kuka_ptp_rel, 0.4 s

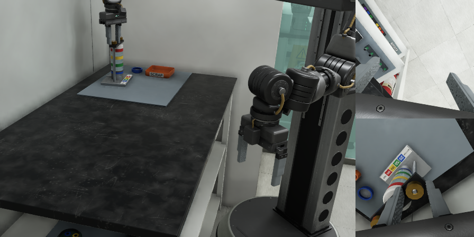R joints 74 56 -86 48 -77 -1 153, 515 -623 983, 0 0 -100, 95 31 0, 37. L joints 25 2 20 78 -29 -103 10, 549 348 880, 0 0 -100, 0 100 0, 110. Torso joints 900. Base. Camera 1145 935 1348, -49 -78 -39, -86 51 4

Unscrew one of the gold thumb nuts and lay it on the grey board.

R: PTP_REL {A1 0.09, A2 -0.12, A3 -0.01, A4 -0.19, A5 -0.12, A6 0.03, A7 0.19}
R: GRIP(28.6)
